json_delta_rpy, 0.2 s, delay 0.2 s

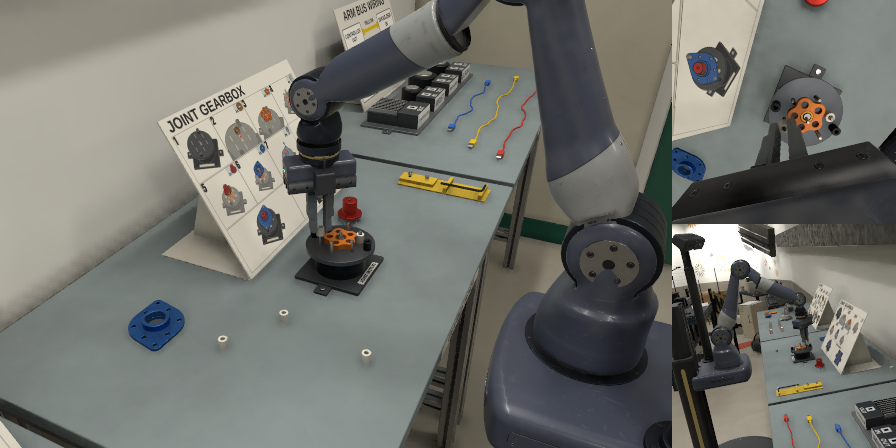R 496 -33 96, 0 -1 -100, -77 -63 0, 13. Base. Camera 129 710 584, 36 -78 -51, -91 -41 0

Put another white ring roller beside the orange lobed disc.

{"arm": {"position": {"x": 0.0, "y": 0.0, "z": -4.7}, "grip": 0.07}}
